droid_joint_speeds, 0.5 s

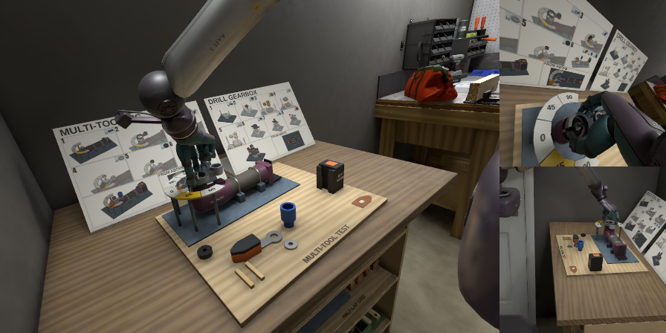R joints 1 67 42 79 86 -61 -66, 650 167 131, 0 -1 -100, 82 -57 0, 48, tips 16 13 124, 24 75 125, 7 76 125, -10 42 56, -22 41 51. Torso joints 855. Base. Camera 106 313 373, 81 -44 -40, -52 -85 -12

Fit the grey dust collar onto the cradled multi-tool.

[-0.03, 0.08, -0.04, -0.05, -0.05, 0.03, 0.04, 0.66, 0.000, 0.000, 0.000, 0.000, 0.000, 0.000, 0.000, 0.000, 0.000, 0.000, 0.000, 0.000, 0.000, 0.000, 0.000, 0.000, 0.000, 0.000, 0.000]
